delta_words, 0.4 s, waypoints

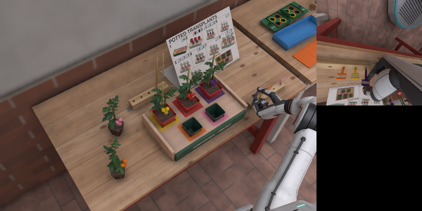R 483 1235 944, -39 15 91, -38 87 -31, 10, tips 21 44 177, 22 87 178, 10 64 92, -14 60 82, -31 58 74. Base. Camera 2119, 0 82 58, 100 0 0

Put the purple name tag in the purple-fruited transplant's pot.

R left 42 up 72 tipaway 2 tipleft 2 close 10t500504499i500495499m500499502r500500502l501500501 B500500500
